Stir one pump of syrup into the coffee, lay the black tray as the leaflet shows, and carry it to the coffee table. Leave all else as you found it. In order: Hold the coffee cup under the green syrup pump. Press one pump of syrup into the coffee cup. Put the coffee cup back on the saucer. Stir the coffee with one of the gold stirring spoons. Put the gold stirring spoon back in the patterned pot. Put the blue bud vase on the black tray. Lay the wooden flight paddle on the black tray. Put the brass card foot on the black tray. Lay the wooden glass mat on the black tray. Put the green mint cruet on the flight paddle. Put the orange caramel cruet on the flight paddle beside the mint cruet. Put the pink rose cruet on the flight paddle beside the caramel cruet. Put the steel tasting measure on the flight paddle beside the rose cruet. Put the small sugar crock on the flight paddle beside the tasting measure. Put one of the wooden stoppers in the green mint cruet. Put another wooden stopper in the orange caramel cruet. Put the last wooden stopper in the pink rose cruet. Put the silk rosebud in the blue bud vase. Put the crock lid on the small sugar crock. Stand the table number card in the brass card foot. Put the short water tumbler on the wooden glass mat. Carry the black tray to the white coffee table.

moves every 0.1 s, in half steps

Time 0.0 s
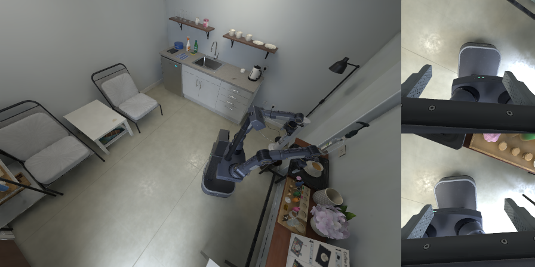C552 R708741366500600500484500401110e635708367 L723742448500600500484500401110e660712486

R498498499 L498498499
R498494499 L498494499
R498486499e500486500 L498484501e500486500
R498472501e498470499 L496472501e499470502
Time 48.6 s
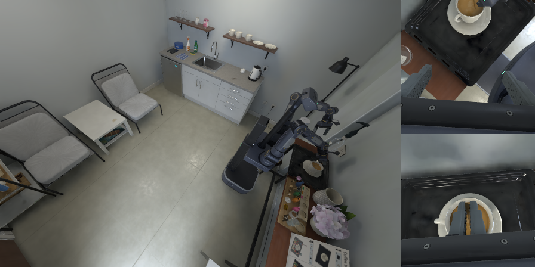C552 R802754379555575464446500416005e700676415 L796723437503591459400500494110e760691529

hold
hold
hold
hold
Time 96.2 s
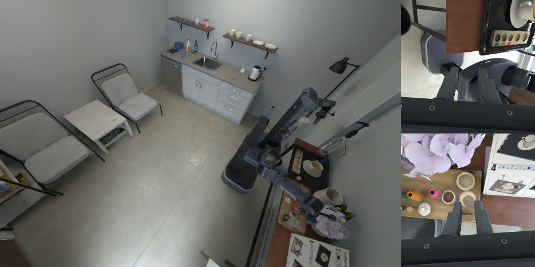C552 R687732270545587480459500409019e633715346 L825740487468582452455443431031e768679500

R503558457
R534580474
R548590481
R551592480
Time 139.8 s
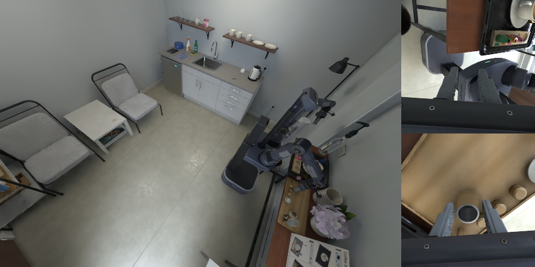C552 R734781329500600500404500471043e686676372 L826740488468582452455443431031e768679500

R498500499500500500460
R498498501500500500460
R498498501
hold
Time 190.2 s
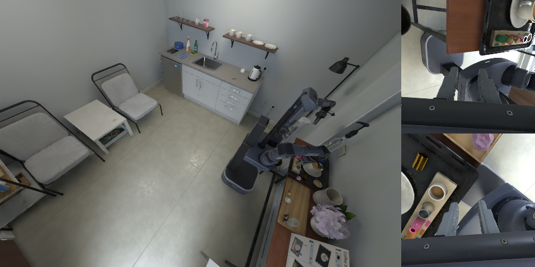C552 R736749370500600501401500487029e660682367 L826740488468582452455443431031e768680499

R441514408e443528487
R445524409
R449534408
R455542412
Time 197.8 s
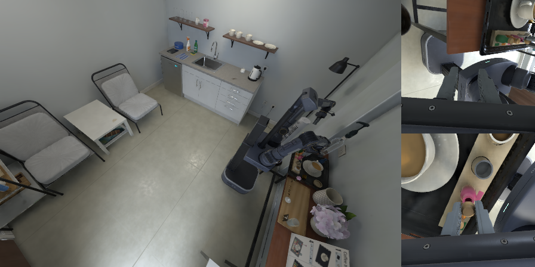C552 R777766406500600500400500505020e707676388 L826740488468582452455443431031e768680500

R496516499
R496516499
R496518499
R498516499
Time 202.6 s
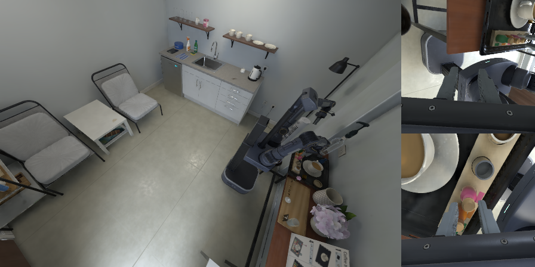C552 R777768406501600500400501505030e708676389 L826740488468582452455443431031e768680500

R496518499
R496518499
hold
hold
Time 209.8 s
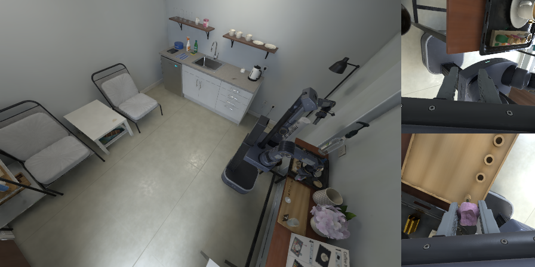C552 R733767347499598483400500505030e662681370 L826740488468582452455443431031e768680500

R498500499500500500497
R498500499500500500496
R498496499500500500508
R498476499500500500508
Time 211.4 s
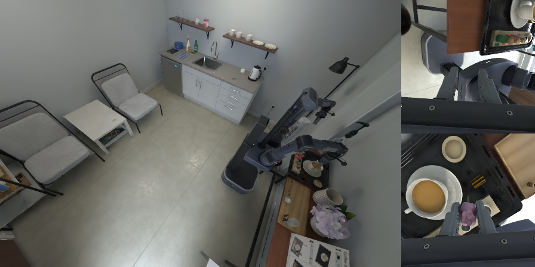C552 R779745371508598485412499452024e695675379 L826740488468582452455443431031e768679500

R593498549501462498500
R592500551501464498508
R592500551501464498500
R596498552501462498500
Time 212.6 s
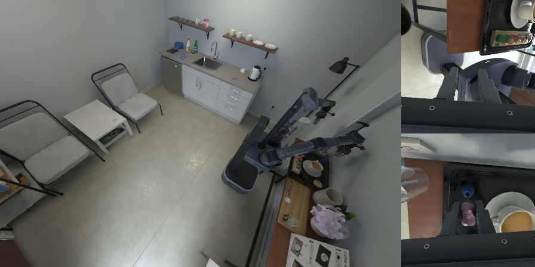C552 R837745401515599494461500408022e750700395 L826740488468582452455443431031e768679500

R505498503
hold
hold
hold
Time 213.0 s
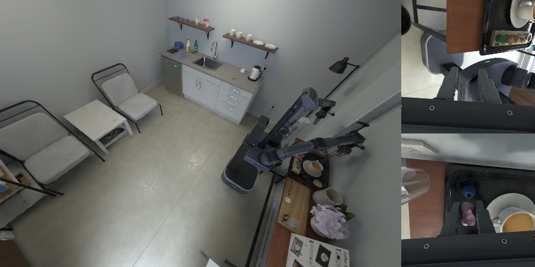C552 R837745401516599494461500408022e751702396 L826740488468582452455443431031e768679500

hold
R494508498499500502500
R494518498499500504500
R494524498499500504500
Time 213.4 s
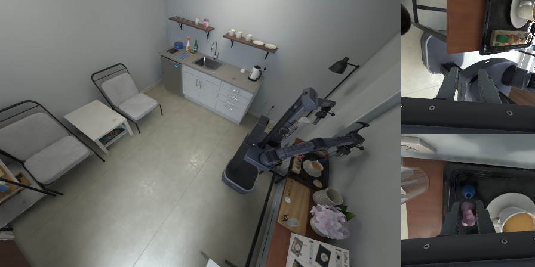C552 R837747401514599493461499408022e751702396 L826740488468582452455443431031e768679500

R496522499
R496520499
R496520499
R496520499
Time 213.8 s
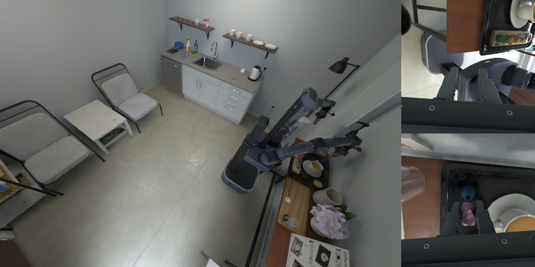C552 R837752401513599493461499408022e751702396 L826740488468582452455443431031e768679500

R496520499
R496520499
R496520499
R496520499
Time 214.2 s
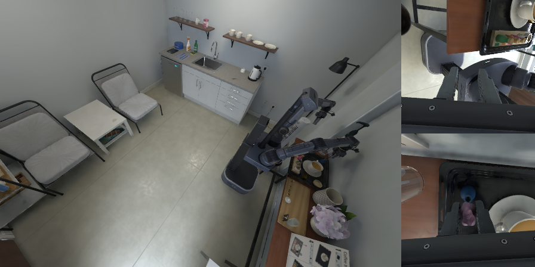C552 R837756401513599493461499408022e751701395 L826740488468582452455443431031e768679500

R496520499
R496520499
R498516499
R498510499
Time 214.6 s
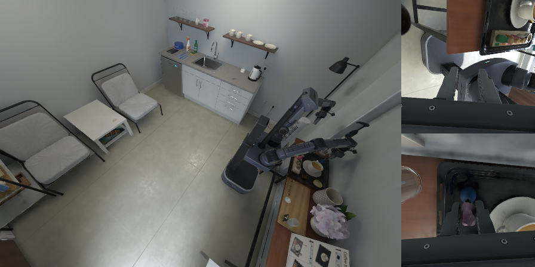C552 R837761401513599493461499408022e751701395 L826740488468582452455443431031e768679500

hold
R496498499
hold
hold
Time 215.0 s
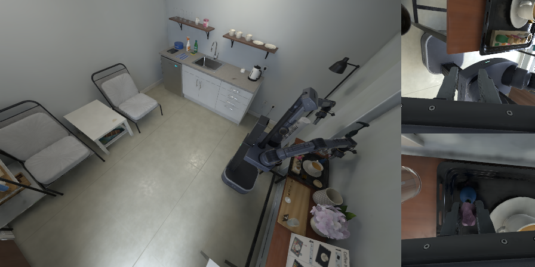C552 R837761401513599493461499408022e751701395 L826740488468582452455443431031e768679500

hold
R496498499500500500523
hold
hold
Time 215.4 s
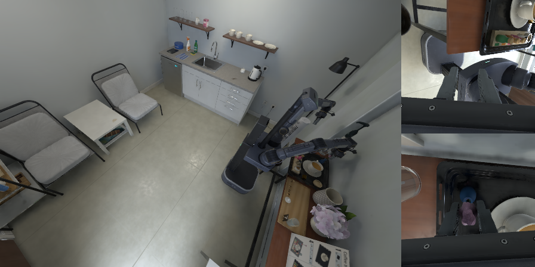C552 R837761401513599493461499408033e751701395 L826740488468582452455443431031e768679500

hold
hold
hold
R496488499
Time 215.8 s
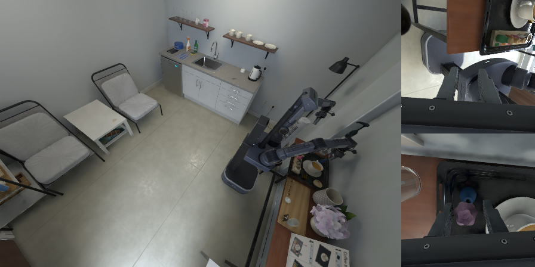C552 R837761401513599493461499408045e751701395 L826740488468582452455443431031e768679500

R496468499
R487450493
R472442482
R449452466502500501497
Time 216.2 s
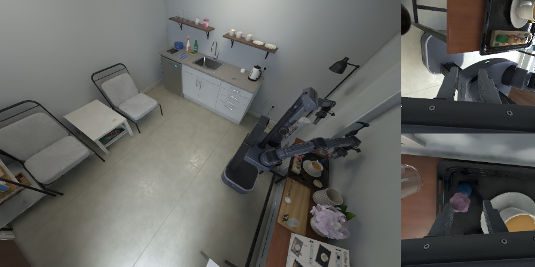C552 R833751398513599493461499408045e748699394 L826740488468582452455443431031e768679500

R426472450501500502500
R413488438
R407492435501500502500
R407492437501500504497
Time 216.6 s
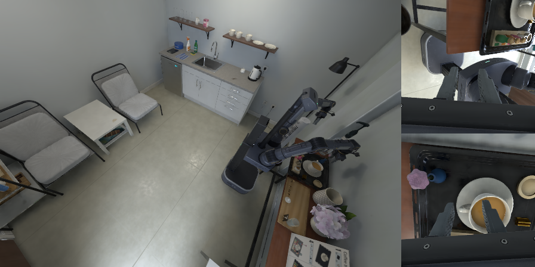C552 R815749385512599494461499408039e732686385 L826740488468582452455443431031e768679500

R409494437501500504500
R409498437501500504497
R411502438
R411504438501500502497
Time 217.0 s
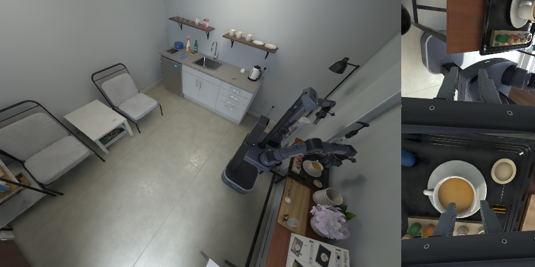C552 R796749372510599495461499408033e715679377 L826740488468582452455443431031e768679500

R409506437503500505500
R409510437503500505497
R411514438
R409516437501500504497
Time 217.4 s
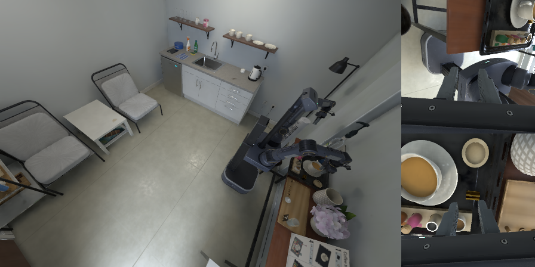C552 R777751359508600496461500408027e698677372 L826740488468582452455443431031e768679500

R412516440
R411518438501500504497
R411518438
R411520438501500502497
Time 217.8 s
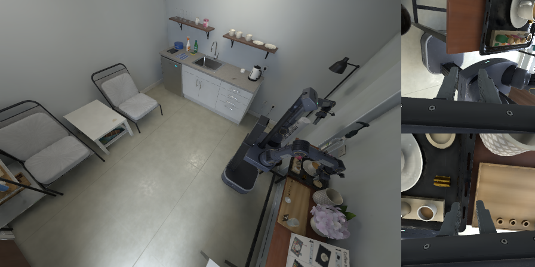C552 R758756345506600497461500408021e684677370 L826740488468582452455443431031e768679500

R414522441503500505500
R414526441
R414528441
R416532443499500502500
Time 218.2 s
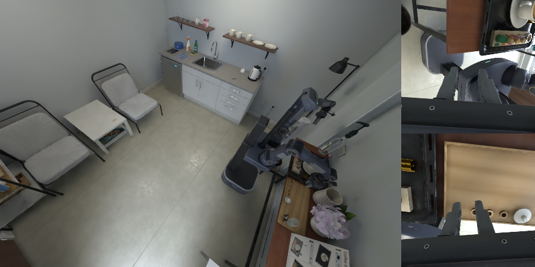C552 R740762333504600499462500408021e674678370 L826740487468582452455443431031e768679499

R416534443501500504500
R416536441
R416538441
R418538444499500502500
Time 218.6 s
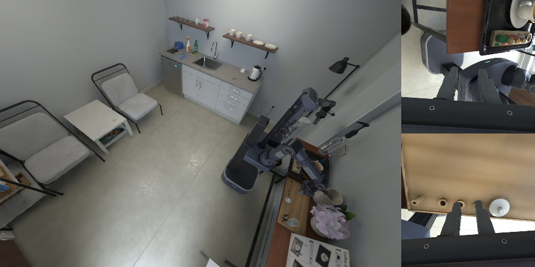C552 R722770320502600500462500408021e672678371 L826740487468582452455443431031e768679499

R416538443501500502500
R426534450
R444526461499502502500
R465516476
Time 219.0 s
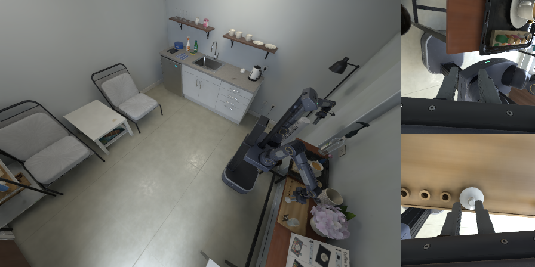C552 R709777310501600501461501408021e675678369 L826740487468582452455443431031e768679500

R484506490
hold
hold
hold
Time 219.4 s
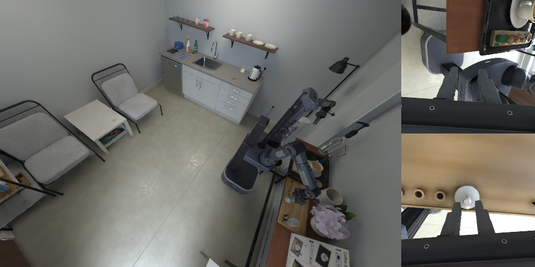C552 R708777310500600500461500408021e675678368 L826740487468582452455443431031e768679500

hold
R499498502
R501498504
hold
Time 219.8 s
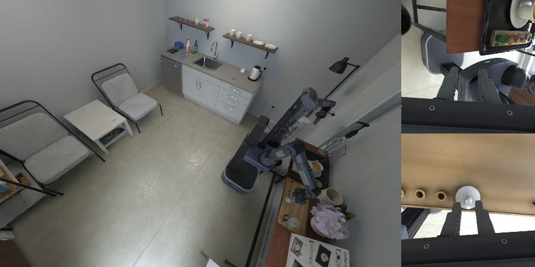C552 R708777310500600500461500408021e675678369 L826740487468582452455443431031e768679500

hold
hold
R498512499499500502500
R498522499
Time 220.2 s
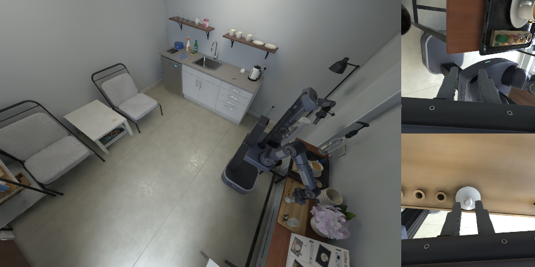C552 R708779310500600500461500408021e676678368 L826740488468582452455443431031e768679500

R498528501
R498528501
R498526501
R498522501
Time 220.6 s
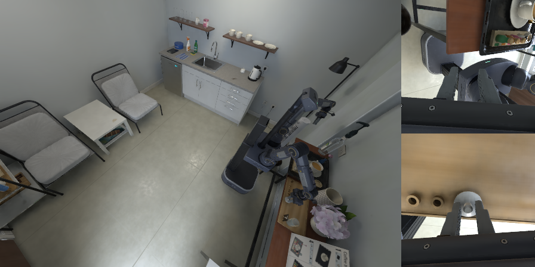C552 R708785310499600500461500408021e679679366 L826740487468582452455443431031e768679500

R498512501
hold
hold
R498500499500500500479
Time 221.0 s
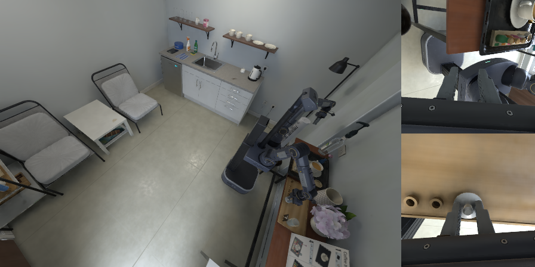C552 R708786310499600500461500408021e680679365 L826740487468582452455443431031e768679500

hold
hold
hold
R498500501
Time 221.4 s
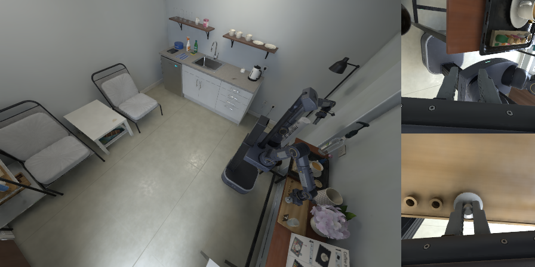C552 R708785310499600500461500408013e681679365 L826740488468582452455443431031e768679500

hold
R499488502
R499468504
R511454521
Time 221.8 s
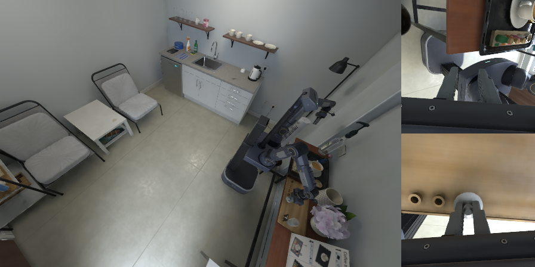C552 R708781310499600500461500408013e679678366 L826740487468582452455443431031e768679500

R535456550500502500500
R553460574500504500500
R559466583500506500500
R558472585500506500500
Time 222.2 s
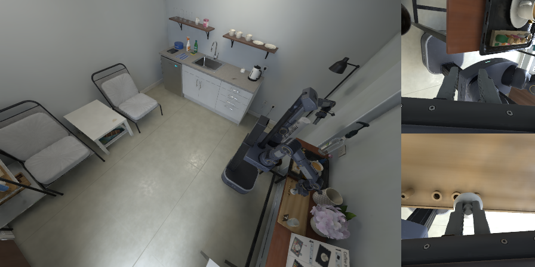C552 R720773326499600499458499409013e669678372 L826740488468582452455443431031e768679500

R560480586502506499500
R563486591502508499500
R562494588502508501500
R563498591500508500500
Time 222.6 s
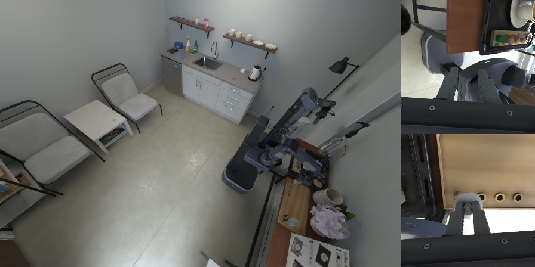C552 R734771345499600500453499412013e668678372 L826740488468582452455443431031e768679500

R562500588501506498500
R563498591502506499500
R564498589502506499500
R564500589501506498500
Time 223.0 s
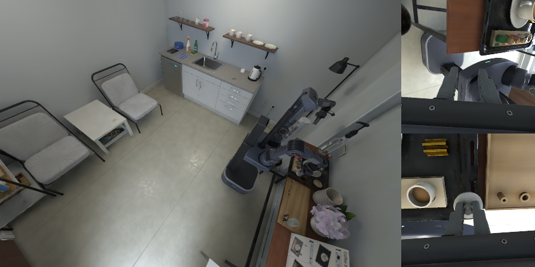C552 R748771364499600500449499414013e677677370 L826740488468582452455443431031e768679500

R562500588501506498500e564492508
R554500578502506501500e561494514
R540498560e548496513
R524498535501502498500
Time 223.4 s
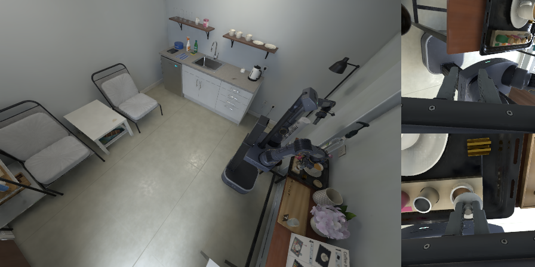C552 R758771379499600500446499416013e689676372 L826740488468582452455443431031e768680500

R511498515
hold
hold
hold
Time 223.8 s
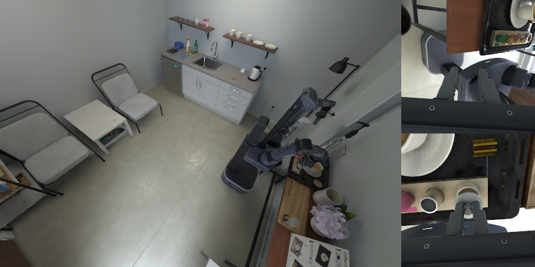C552 R759771380500600500446500416013e690676372 L826740488468582452455443431031e768679500

hold
hold
R495500497
hold
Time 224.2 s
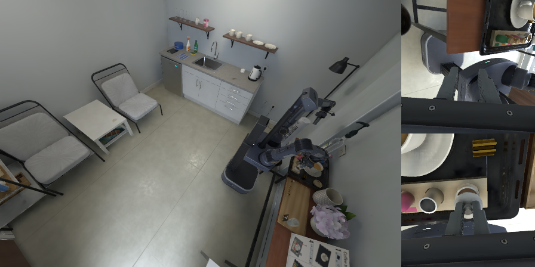C552 R759771379500600500446500416013e690676372 L826740488468582452455443431031e768679500

hold
hold
R498508501
R499518504
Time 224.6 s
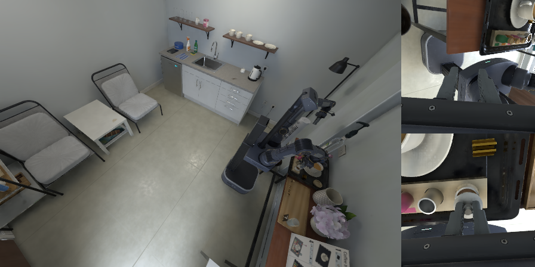C552 R759772379500600500446500416013e690676372 L826740488468582452455443431031e768679500

R499522502
R498522501
R496522501
R496518499500500500510
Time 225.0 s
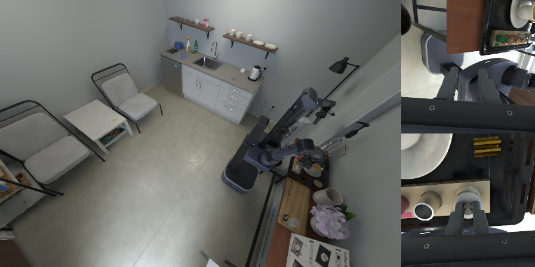C552 R759777380500600500446500416013e694676373 L826740488468582452455443431031e768679500

R498510499500500500507
hold
hold
R496496499
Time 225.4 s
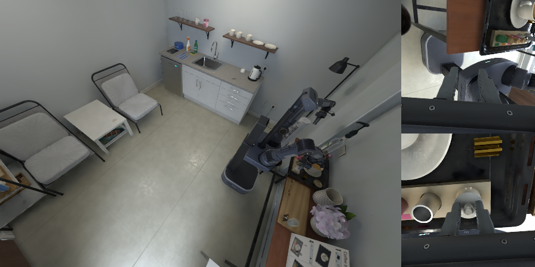C552 R759778380500600500446500416020e695676373 L826740488468582452455443431031e768679500

R496478499
R493458494500500500538
R475456469
R454464439
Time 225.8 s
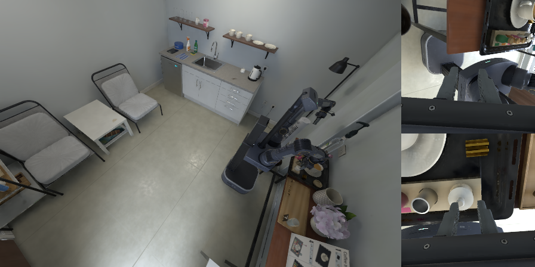C552 R756770375500600500446500416035e688676372 L826740488468582452455443431031e768679500

R441474419
R434482411
R433486408
R433486408
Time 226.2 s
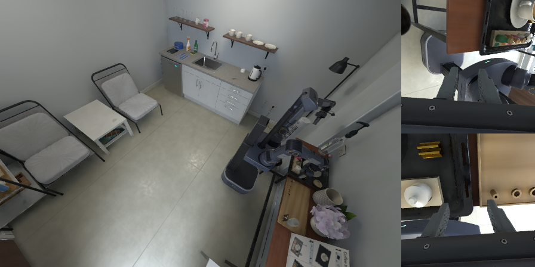C552 R743767356500600500446500416058e673678371 L826740488468582452455443431031e768679499

R435488409
R433492408
R433494408
R431496408
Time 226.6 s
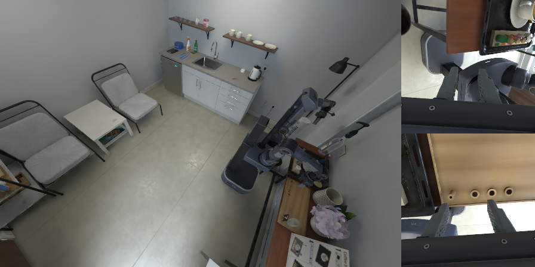C552 R729765336500600500446500416058e665679373 L826740488468582452455443431031e768679500

R431498408
R433500408500502500500
R435500409
R433502406
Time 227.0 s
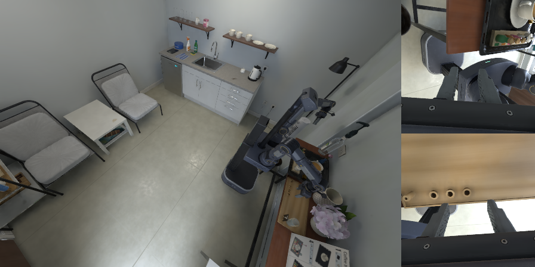C552 R714765317500600501445501416058e667678373 L826740487468582452455443431031e768679500

R434504411
R433506408
R433506408
R435508409
